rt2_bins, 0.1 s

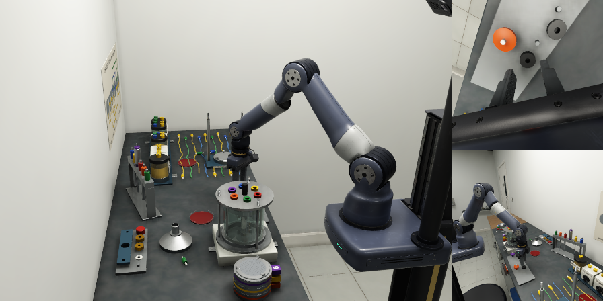R 403 -378 919, 0 -1 -100, 69 72 0, 40. Base. Camera 673 1135 1713, -13 -91 -39, -99 14 0

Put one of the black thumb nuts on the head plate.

0 128 128 124 128 128 127 163 128 128 128
